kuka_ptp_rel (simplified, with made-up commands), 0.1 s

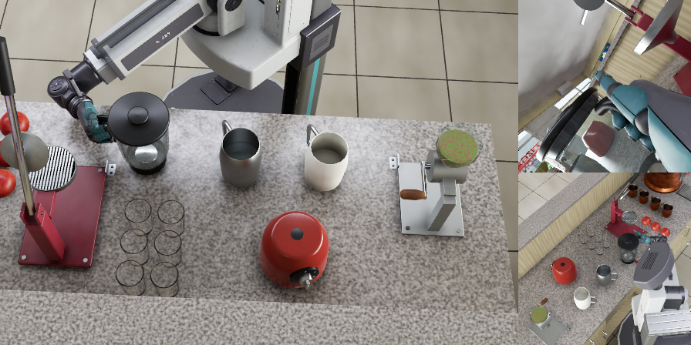R joints 7 75 17 100 -101 -10, 491 159 1025, -61 76 21, 79 61 9, 0, tips 66 95 79, 22 32 66, 5 27 57, -11 25 52, -27 32 61. Torso joints 586. Camera 903 1033 2501, -34 -33 -88, -73 68 3

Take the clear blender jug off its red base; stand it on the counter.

PTP_REL {A1 0.22, A2 -0.12, A3 1.3, A4 -0.07, A5 -0.23, A6 -0.09}
SET_index({index_x 0.2, index_y 6.1, index_z 9.3})
SET_middle({middle_x 0.0, middle_y 7.6, middle_z 13.7})
SET_ring({ring_x 0.0, ring_y 9.6, ring_z 17.1})
SET_little({little_x -0.5, little_y 4.2, little_z 6.3})
